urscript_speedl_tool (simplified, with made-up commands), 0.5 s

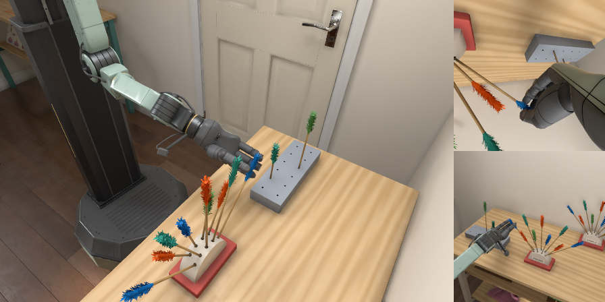R 55 538 522, 63 -13 -76, 58 73 36, 13, tips 20 39 149, 27 71 151, 5 71 150, -16 68 146. Base. Camera 1492, 0 68 74, 100 -1 0

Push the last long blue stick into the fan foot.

speedl(in_tool([0.009, 0.008, -0.004, -0.01, -0.02, -0.04]), a=5)
rq_move(255)
set_thumb([0.000, 0.000, 0.000])
set_index([0.000, 0.000, 0.000])
set_middle([0.000, 0.000, 0.000])
set_ring([0.000, 0.000, 0.000])
set_base([0.000, 0.000, 0.000])
